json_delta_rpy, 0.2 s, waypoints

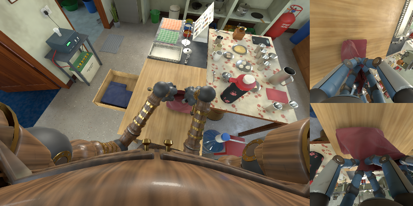R 503 -235 358, 45 -1 -89, 75 55 37, 20, tips 0 -21 175, 27 0 176, 4 19 176, 5 -1 177. L 528 -88 360, 45 -25 -86, 77 59 24, 7, tips 0 11 179, 9 0 181, -2 -16 179, -13 -1 180. Base. Camera 94 2 1077, 44 2 -90, 4 -100 0

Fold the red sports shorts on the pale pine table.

{"right": {"position": {"x": 23.7, "y": -5.4, "z": -5.5}, "rotation": {"roll": 0.0, "pitch": 1.3, "yaw": 0.0}, "grip": 0.03, "thumb": {"thumb_x": 0.0, "thumb_y": 12.9, "thumb_z": -6.8}, "index": {"index_x": -22.5, "index_y": 0.3, "index_z": -12.9}, "middle": {"middle_x": -4.2, "middle_y": -22.0, "middle_z": -13.0}, "ring": {"ring_x": 24.1, "ring_y": 1.5, "ring_z": -17.0}}, "left": {"position": {"x": 23.9, "y": -3.7, "z": -6.2}, "rotation": {"roll": 0.0, "pitch": 0.7, "yaw": 0.0}, "grip": 0.00, "thumb": {"thumb_x": 0.0, "thumb_y": -21.5, "thumb_z": -14.1}, "index": {"index_x": -32.9, "index_y": -0.2, "index_z": -25.0}, "middle": {"middle_x": 1.2, "middle_y": 30.1, "middle_z": -20.0}, "ring": {"ring_x": 31.5, "ring_y": 1.6, "ring_z": -22.3}}, "base": {"forward": 0.2, "left": 0.1, "turn_left": 0.0}}
